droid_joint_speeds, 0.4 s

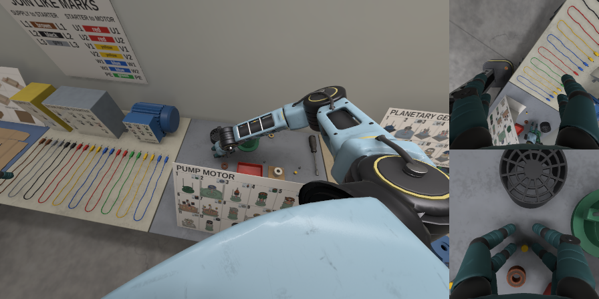R joints 70 42 -112 95 -134 52 -9, 493 -200 24, 34 -3 -94, -10 -100 0, 25, tips 18 -20 131, 19 21 131, -19 20 131, -19 -21 131. L joints 136 83 -123 113 -80 100 29, 399 384 353, 0 0 -100, 100 0 0, 112, tips 19 66 131, 19 -66 131, -19 -66 131, -19 66 131. Torso joints 850. Base. Head -26 57. Camera 117 -29 686, 48 -24 -84, -43 -90 0

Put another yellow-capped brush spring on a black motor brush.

[0.00, 0.00, 0.00, 0.00, 0.00, 0.00, 0.00, 0.87, 0.000, 0.013, 0.000, 0.000, -0.013, 0.000, 0.000, -0.014, 0.000, 0.000, 0.013, 0.000, 0.00, 0.00, 0.00, 0.00, 0.00, 0.00, 0.00, 0.00, 0.000, 0.000, 0.000, 0.000, 0.000, 0.000, 0.000, 0.000, 0.000, 0.000, 0.000, 0.000, 0.000, 0.000, 0.000, 0.000, 0.00, 0.00]
